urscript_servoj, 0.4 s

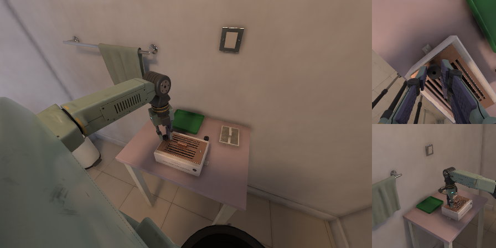R joints -113 110 86 111 70 87 -65, 482 373 111, 0 0 -100, 92 -38 0, 25. Torso joints 581. Base. Camera 222 51 556, 58 45 -68, 62 -79 0
servoj([-1.9798, 1.9205, 1.4967, 1.9298, 1.2174, 1.5163, -1.1300])
rq_move(201)
set_torso([0.581])
set_base([0.000, 0.000, 0.0000])

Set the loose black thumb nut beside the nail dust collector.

servoj([-1.9197, 1.8492, 1.5004, 1.7390, 1.2858, 1.5899, -1.1064])
rq_move(207)
set_torso([0.582])
set_base([0.000, 0.000, 0.0001])
